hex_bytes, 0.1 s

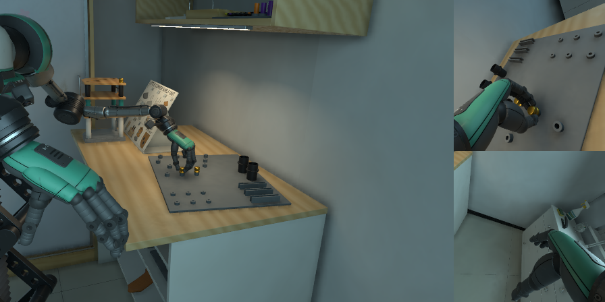R -181 268 438, 0 100 0, 100 0 9, 96, tips 15 -12 123, 21 106 124, 4 106 125, -13 107 122, -28 104 102. L -124 464 1289, 3 100 0, -95 3 30, 15, tips 15 -30 125, 24 -61 126, 6 -60 126, -10 -40 66, -21 -39 60. Base. Camera 1303, 2 29 96, 100 -8 0

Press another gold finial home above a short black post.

800800800800800800000800800800800800800800800800800800800800800800800800800800800800FD67FE7DD7FC80080080080081F802800800800800800800800800800
